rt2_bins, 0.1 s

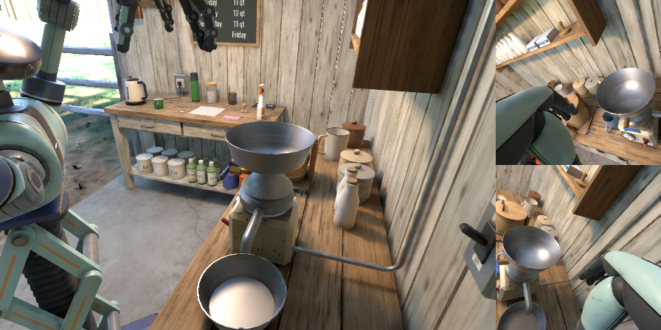R 354 -386 1515, 0 0 -100, 100 0 0, 96, tips 15 -12 123, 21 106 124, 4 106 125, -13 107 122. L 379 -60 1531, 0 0 -100, -100 0 0, 96, tips 15 12 123, 21 -106 124, 4 -106 125, -13 -107 122. Camera 255 -834 1543, 42 79 -46, 89 -46 1

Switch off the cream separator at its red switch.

0 128 128 128 128 128 128 0 128 128 128 128 128 128 128 128 128 128 128 128 128 128 128 128 128 128 0 128 128 128 128 128 128 128 128 128 128 128 128
